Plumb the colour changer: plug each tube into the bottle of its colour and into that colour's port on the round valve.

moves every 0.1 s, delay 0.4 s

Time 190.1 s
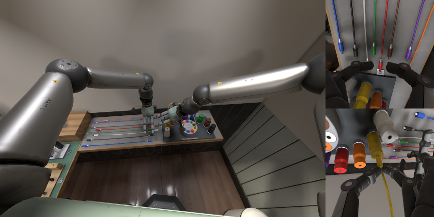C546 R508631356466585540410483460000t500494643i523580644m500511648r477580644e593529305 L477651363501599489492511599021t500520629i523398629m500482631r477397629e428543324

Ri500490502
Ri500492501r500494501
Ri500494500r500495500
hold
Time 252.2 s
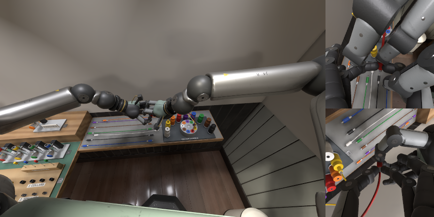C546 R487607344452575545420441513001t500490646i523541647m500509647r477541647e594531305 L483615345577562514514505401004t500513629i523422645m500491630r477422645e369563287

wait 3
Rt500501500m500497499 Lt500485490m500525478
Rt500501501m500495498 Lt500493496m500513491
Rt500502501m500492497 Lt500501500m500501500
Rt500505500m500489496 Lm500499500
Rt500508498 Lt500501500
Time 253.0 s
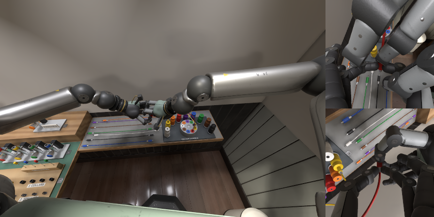C546 R487607344451575545421441513001t500490645i523541647m500509646r477541647e594531305 L484615345577562514514505401004t500513629i523422645m500491630r477422645e369563287

Rt500510496m500489495 Lt500501500m500499500
Lt500502500m500498500
Lt500506500i500495498m500493500r500495498
Lt500510499i500486492m500488499r500486492
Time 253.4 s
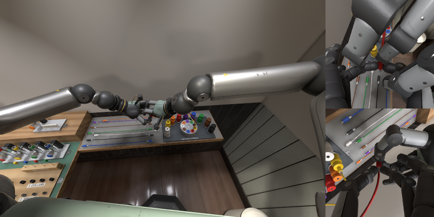C546 R487607344452575545420441513003t500487647i523541647m500508646r477541647e594531305 L483615345577562514514505401006t500514630i523422645m500490631r477422645e369563287

Rt500502499m500497499 Lt500507500i500486492m500491500r500483491
Rt500503497m500495497 Lt500503500i500487491m500495500r500484490
Rt500504496m500493496 Li500487491m500499500r500488491
Rt500506495m500491496 Li500490492r500495495
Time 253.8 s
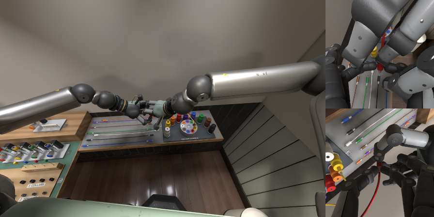C546 R487607344452575545420441513002t500489646i523541647m500508647r477541647e594531305 L484614345577562514514505401011t500516629i523421645m500488631r477422645e369563287

Rt500508495m500488495 Lr500496497
Rt500510495m500489495 Li500497497r500497498
L495498498501501501500r500495495
L485497498502502502500i500499499r500496496
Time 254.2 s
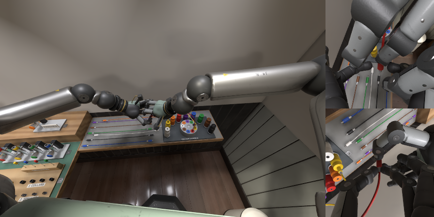C546 R487607344452575545420441513003t500488645i523541647m500509646r477541647e594531305 L484615345577562514514505401026t500522629i523405635m500479630r477403634e369563287

R504495499 L476496497504504503500
R508490499 L470496497507506505500
R515487503500501497500 L469497497511511509500
R521487509500503493500 L471498498515516512500
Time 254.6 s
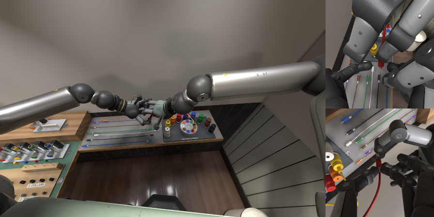C546 R487607344451575545420441513002t500489644i523541647m500508646r477541647e594531305 L482614345577563514513506401025t500522629i523398629m500479630r477400631e369562287

R525489516500505489500 L476501501518521516500
R528493520499507485500 L482502503520526519500
R530494522499508483500 L491503504521530520500e513486524
R530494523500509482500 L498504505520531520500e517486529
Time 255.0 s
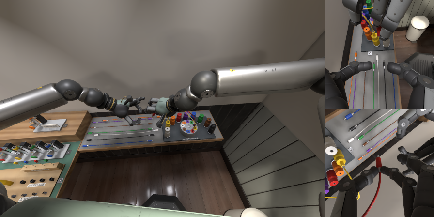C546 R491603346454576546419443513002t500489644i523541647m500508646r477541647e596529304 L469613345572569513498520402025t500522629i523398629m500479630r477398629e365559281

R529494522500509482500 L504505504517533520500
R530494522500509481500e467482503 L507507505516536520500
R530495522499508482500e466484502 L509510505514538520500e532484536
R529496523499508482500e462482500 L510511505512539520500e536471534
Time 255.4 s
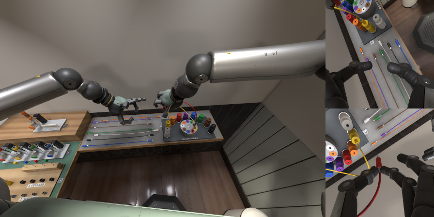C546 R504600355477584549410462523002t500489644i523541647m500508646r477541647e591520303 L462615346556582510454541421025t500522629i523398629m500479630r477398629e367554285

R527502521500508484500e462489502 L509511506511540517500e535471529
R525510518500507485500 L509511505510541514500e533474523
R517522511500505490500 L511514503508542512500e534480521
R508530505501502495500 L513514504506543511500e536487521
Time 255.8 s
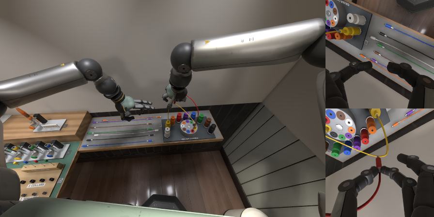C546 R517598365507587548407488535002t500489644i523541647m500508646r477541647e578512304 L464620348534594505411534470025t500522629i523398629m500479630r477398629e378549299

R504534500 L515515505504544511500e539492521
R502534498500500500500 L517517504503545511500e541494520
R501529498 L516518503502541509500e539498517
R500523498 L513519502501535507500e532501513
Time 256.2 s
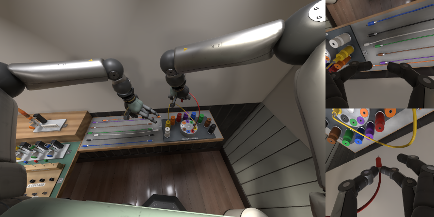C546 R526605372527584546410505543002t500489644i523541647m500508646r477541647e565512306 L468626351517599503407515533025t500522629i523398629m500479630r477398629e393537310

R500519498 L510522500500530504500
R500514498 L508524499500524502500
R500508499 L506526499501519501500
R500503499 L505526500501516500500
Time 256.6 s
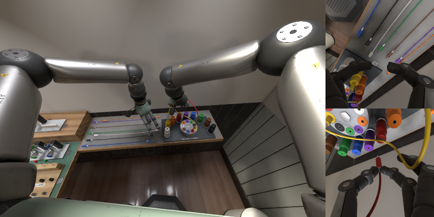C546 R526619372528584546410506543002t500489644i523541647m500508646r477541647e562520309 L473634353503600500444502583025t500522629i523398629m500479630r477398629e409534317

L503523499500512500500
L503516499500508500500
L502508499500505500500
L501502499
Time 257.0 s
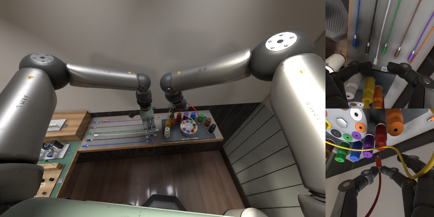C546 R526625372528584547410506543002t500489644i523541647m500508646r477541647e561524311 L477645353500600500476500597025t500522629i523398629m500479630r477398629e417538321

hold
hold
hold
hold
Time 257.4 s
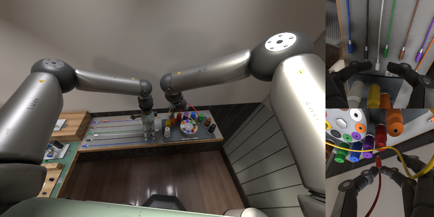C546 R526625372528584547410506543002t500489644i523541647m500508646r477541647e561524311 L477651353500600500487500599025t500522629i523398629m500479630r477398629e420542322

hold
L500499499
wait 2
R501504499500500507500 L500499499
R501509499499500514500
R502510498499500511500
R502508498
R500506499
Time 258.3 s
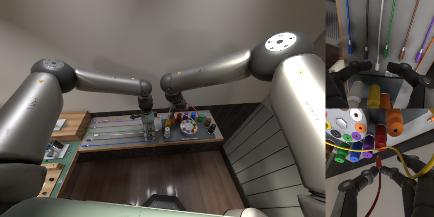C546 R526625372526584547410504543002t500489644i523541647m500508646r477541647e561524311 L477651353500600500487500599025t500522629i523398629m500479630r477398629e420542322

R499504499
R499503499
R501503499
R501503498
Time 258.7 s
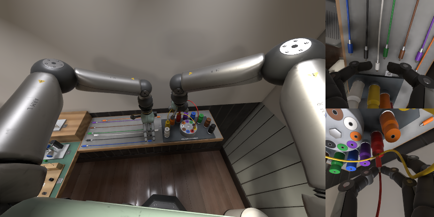C546 R526629372516588546410494543002t500489644i523541647m500509646r477541647e570527311 L477651353500600500487500599025t500522629i523398629m500479630r477398629e419542322

R501504498t500502502m500496499
Rt500504502m500493499
Rt500507501
Rt500507501
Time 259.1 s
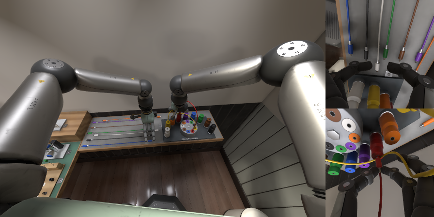C546 R526630373516587546410494543002t500489643i523541647m500509646r477541647e570528311 L477651353500600500487500599025t500522629i523398629m500479630r477398629e420542322

Rt500507500m500490496
Rt500506499m500488495
hold
R500503501
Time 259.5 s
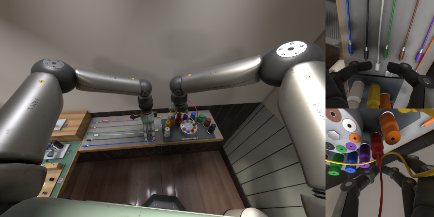C546 R526631373516587546410494543002t500490646i523541647m500510647r477541647e570528312 L477651354500600500487500599025t500522629i523398629m500479630r477398629e420542323

R500502504
R499502506e495501501
R499502507
R498501508
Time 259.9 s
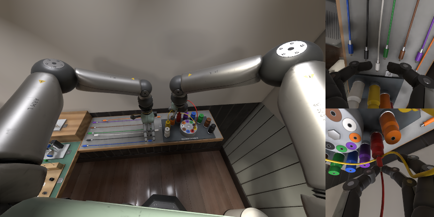C546 R526630373516587546410494543002t500492647i523541647m500511648r477541647e570528312 L477651354500600500487500599025t500522629i523398629m500479630r477398629e420542323

R498501508
R499498502
R500493493
R500491487
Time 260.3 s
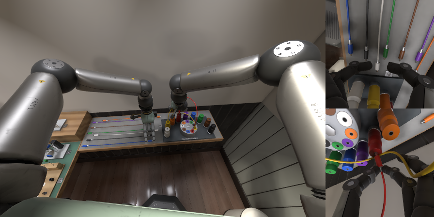C546 R526630376516587546410494544002t500491647i523541647m500511648r477541647e569528312 L477651353500600500487500599025t500522629i523398629m500479630r477398629e420542323

R501492486t500498497m500490496
R501495490t500493497m500492496
hold
Rt500497496
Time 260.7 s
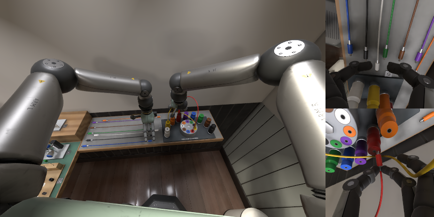C546 R526629375516588545410494543001t500491647i523541647m500509647r477541647e569528311 L477651353500600500487500599025t500522629i523398629m500479630r477398629e420542322

R501499499t500504496
Rt500510497
hold
hold
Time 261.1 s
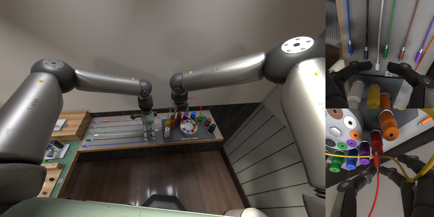C546 R526628373516587546410494543003t500484645i523541647m500505645r477541647e570526311 L477651353500600500487500599025t500522629i523398629m500479630r477398629e420542322

hold
Rt500505498m500494497 L500499499
R500497499
R500492499m500493496
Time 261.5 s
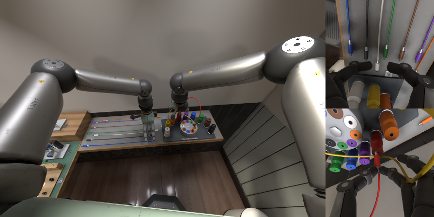C546 R526628372516588546410494543001t500487644i523541647m500506645r477541647e571526310 L477651353500600500487500599025t500522629i523398629m500479630r477398629e420542322

R500487499
R500485499
R500484499
R500484498e499491497
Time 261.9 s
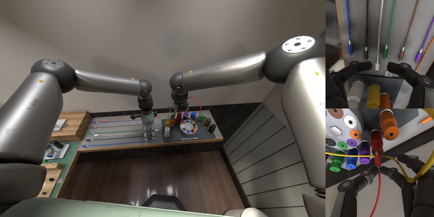C546 R526627372516588546410494543001t500488644i523541647m500507645r477541647e571526310 L477651353500600500487500599025t500522629i523398629m500479630r477398629e420542322

R499482498e498489496
R496479496
R494477495
R493474495
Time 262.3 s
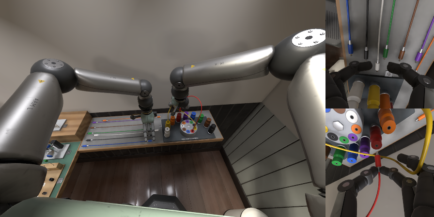C546 R526621372516588546410494543001t500488644i523541647m500507645r477541647e571523309 L477651353500600500487500599025t500522629i523398629m500479630r477398629e420542322

R493474494
R492474494
R492474495
R492474495e492484492
